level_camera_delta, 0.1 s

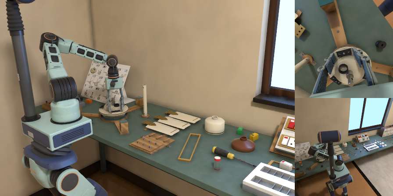R -207 595 1638, 1 100 0, -95 1 -30, 62. Base. Camera 689, -1 31 95, 100 3 0

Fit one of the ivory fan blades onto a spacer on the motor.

R513487493499495500530
